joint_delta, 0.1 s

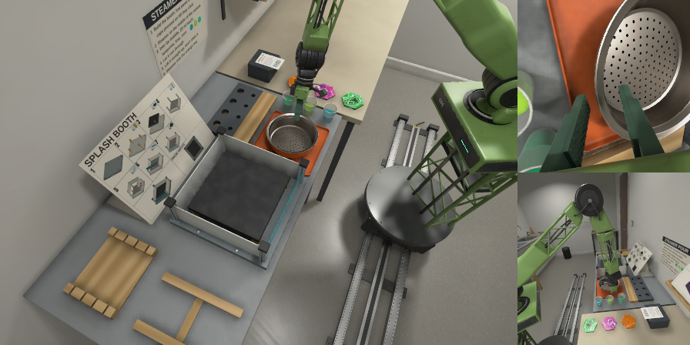R joints 18 49 125 75 23 -73, 703 -108 53, 12 36 -93, 30 88 38, 36. Torso joints 728. Base. Camera 916 703 938, -4 -53 -84, -100 5 2

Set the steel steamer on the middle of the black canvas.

R494513499541497462500 B500500500
